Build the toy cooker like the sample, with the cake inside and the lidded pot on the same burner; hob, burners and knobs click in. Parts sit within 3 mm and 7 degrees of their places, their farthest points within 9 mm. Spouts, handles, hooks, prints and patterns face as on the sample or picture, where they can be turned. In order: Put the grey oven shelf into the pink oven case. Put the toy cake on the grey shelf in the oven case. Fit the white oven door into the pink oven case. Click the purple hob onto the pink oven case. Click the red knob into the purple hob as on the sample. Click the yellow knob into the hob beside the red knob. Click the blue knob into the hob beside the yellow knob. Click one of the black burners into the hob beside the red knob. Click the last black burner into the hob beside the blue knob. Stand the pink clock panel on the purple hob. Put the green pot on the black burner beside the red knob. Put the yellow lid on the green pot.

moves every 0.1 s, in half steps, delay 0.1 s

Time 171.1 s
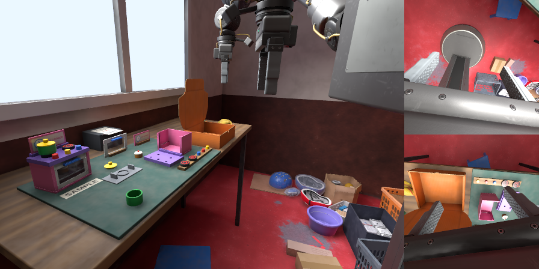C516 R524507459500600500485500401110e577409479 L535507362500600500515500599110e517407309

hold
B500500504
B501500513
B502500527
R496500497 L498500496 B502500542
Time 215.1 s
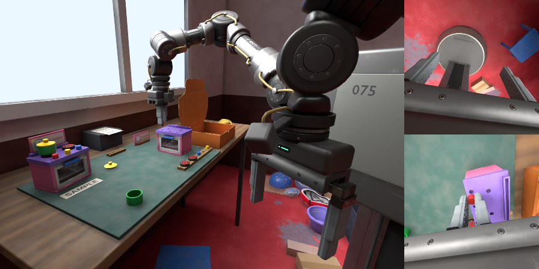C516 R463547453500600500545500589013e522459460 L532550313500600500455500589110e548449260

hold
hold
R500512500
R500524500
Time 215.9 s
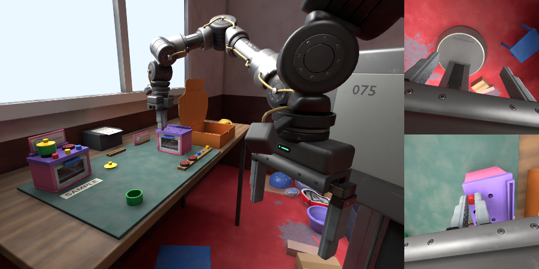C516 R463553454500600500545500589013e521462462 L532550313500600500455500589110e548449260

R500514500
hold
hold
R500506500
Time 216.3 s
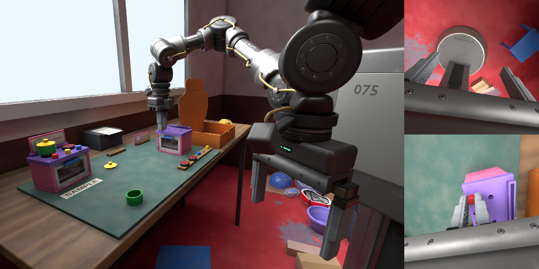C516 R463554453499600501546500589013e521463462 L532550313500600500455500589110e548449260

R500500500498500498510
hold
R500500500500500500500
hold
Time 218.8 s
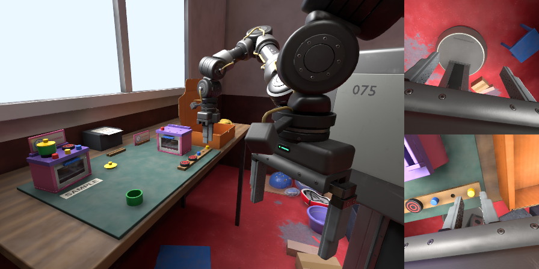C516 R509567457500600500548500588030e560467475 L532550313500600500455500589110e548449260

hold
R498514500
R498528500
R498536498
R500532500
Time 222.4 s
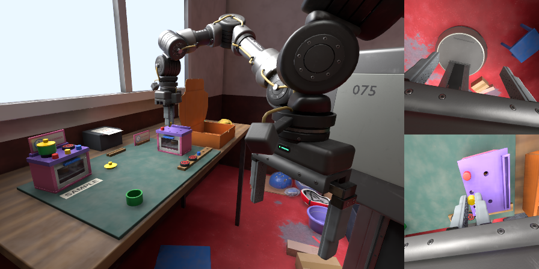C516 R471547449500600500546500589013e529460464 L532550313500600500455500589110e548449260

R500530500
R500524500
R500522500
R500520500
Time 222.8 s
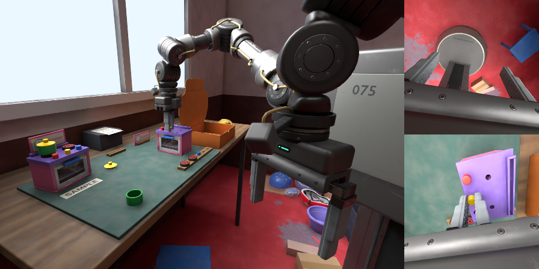C516 R470553449500600500545500589013e527463465 L532550313500600500455500589110e548449260

R500514500
hold
hold
R500504500
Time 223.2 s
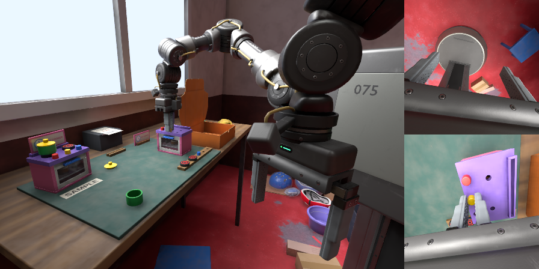C516 R470554449500600500545500589013e527464466 L532550313500600500455500589110e548449260

R500500500500500498510
R500498500
hold
hold
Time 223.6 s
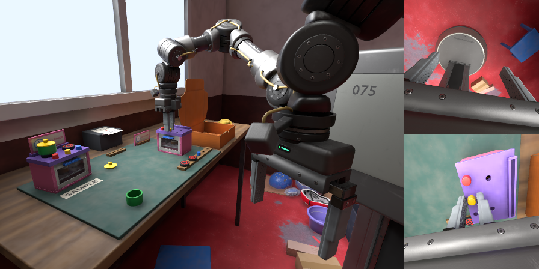C516 R470554450501600500545500589023e527463465 L532550313500600500455500589110e548449260

hold
hold
R500486500
R504470499
R523452491
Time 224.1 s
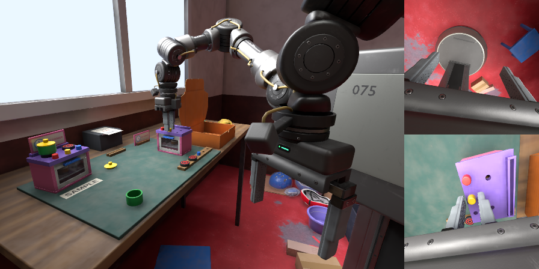C516 R470552450500600500545500589023e527463465 L532550313500600500455500589110e548449260

R547446482500502502507
R577468472
R598504465500502500500
R597548467498502498500
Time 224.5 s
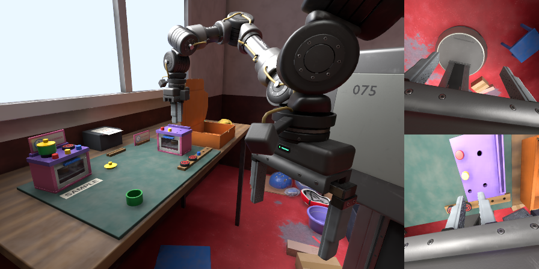C516 R481544446499600500546500589023e536458465 L532550313500600500455500589110e548449260

R583578471
R564592477498502498500
R549588481
R532566486
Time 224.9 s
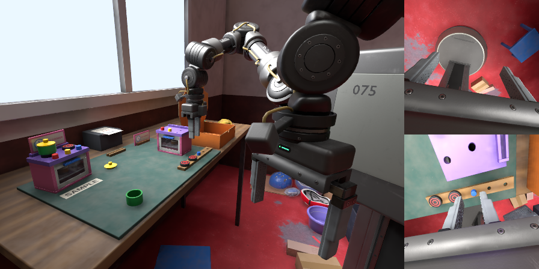C516 R497559440500600500547500588030e544464472 L532550313500600500455500589110e548449260

R519542493
R510520497
hold
hold
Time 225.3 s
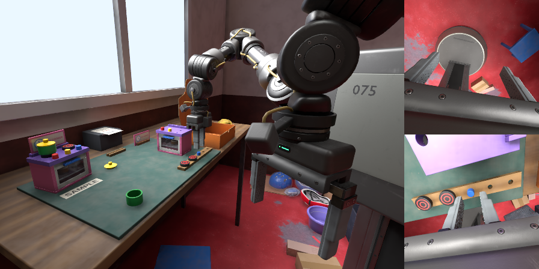C516 R500567439500600500547500588030e542469474 L532550313500600500455500589110e548449260

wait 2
R498514498
R496528497
R496536497
R498532500
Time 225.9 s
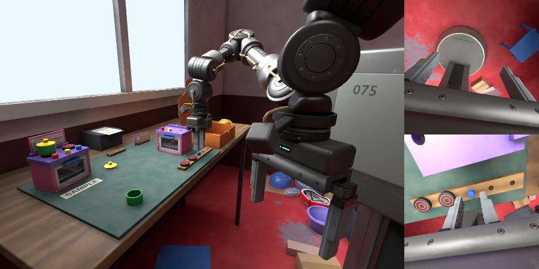C516 R500570439500600500547500588030e540471474 L532550313500600500455500589110e548449260

R500520500
hold
R502500498
R502500498502500500480
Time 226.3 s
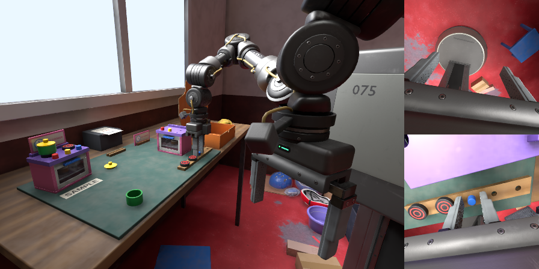C516 R500574439500600500547500588030e538474475 L532550313500600500455500589110e548449260

hold
hold
hold
R500498500
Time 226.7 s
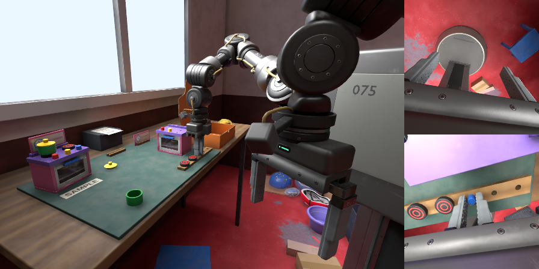C516 R500574439500600501547499588013e538474475 L532550313500600500455500589110e548449260

hold
R500498500500500500496
R500500500
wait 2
R500486500
R498468500
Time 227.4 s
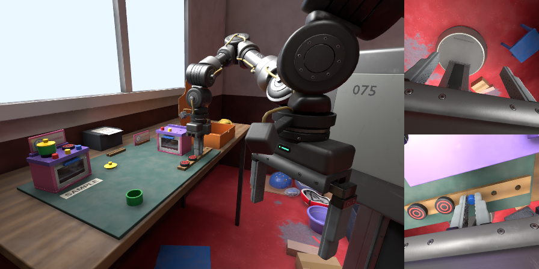C516 R500574439500600500547499588013e538474475 L532550313500600500455500589110e548449260

R490436503500498500500
R479412505500494500500
R460396513500490500500
R443398518500484500500e504446470
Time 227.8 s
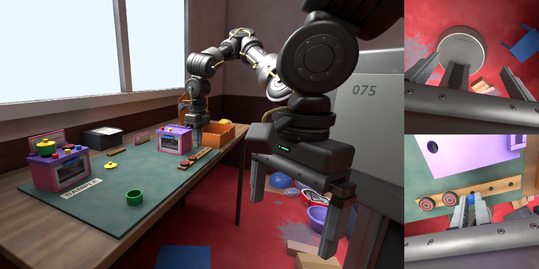C516 R498563439500600501546499589013e542467473 L532550313500600500455500589110e548449260

R426422522498480500500e478460471
R418450525500478500500
R430482521500482500500
R455504516500488500500
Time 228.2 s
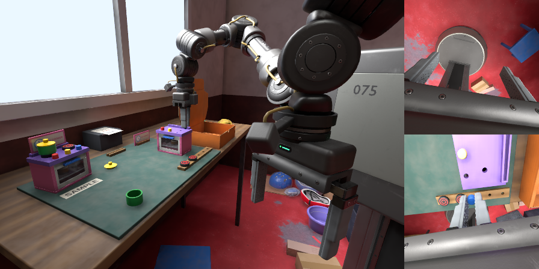C516 R485547443500600500535500594013e539459467 L532550313500600500455500589110e548449260

R479508507
hold
hold
hold
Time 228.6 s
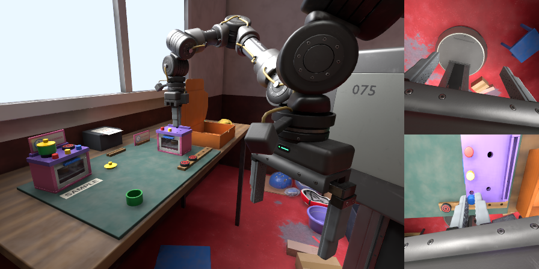C516 R478548445500600500530500596013e534460466 L532550313500600500455500589110e548449260

hold
R500514500
R500524500
R500528500
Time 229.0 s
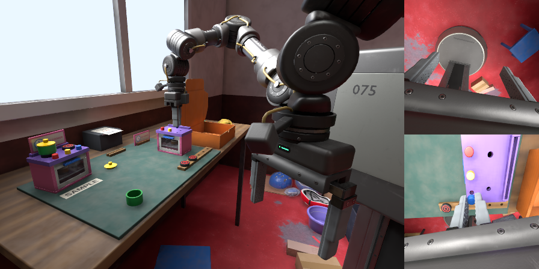C516 R478548445500600500530500596013e534460467 L532550313500600500455500589110e548449260

R500524500
R500522498
R502522498
R500518500
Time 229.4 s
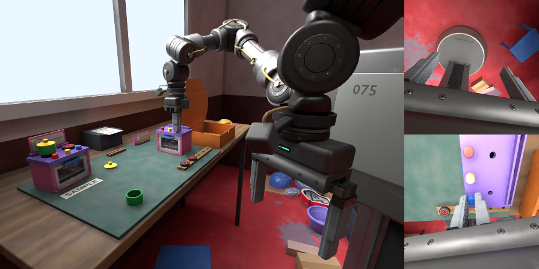C516 R479553445500600500530500596013e532463468 L532550313500600500455500589110e548449260

hold
R500510500500500500500
hold
hold
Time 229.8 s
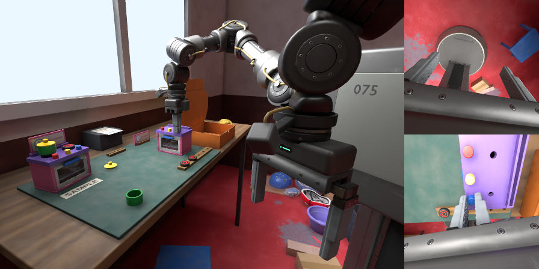C516 R479554445500600500530500595013e532464468 L532550313500600500455500589110e548449260

R500504500
R500498500498500500510
hold
R500498500500500500500
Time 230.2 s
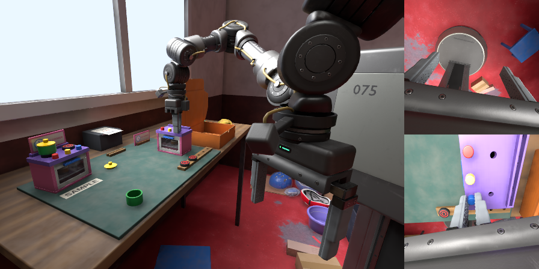C516 R479554445500600500530500595014e532464468 L532550313500600500455500589110e548449260

hold
hold
R500498500
hold
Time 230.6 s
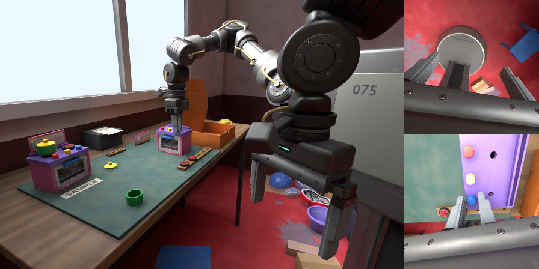C516 R479554445500600500530500596023e532464468 L532550313500600500455500589110e548449260

hold
R500486500
R501470496500498500500
R508456475500484500500
R517454450500468500527
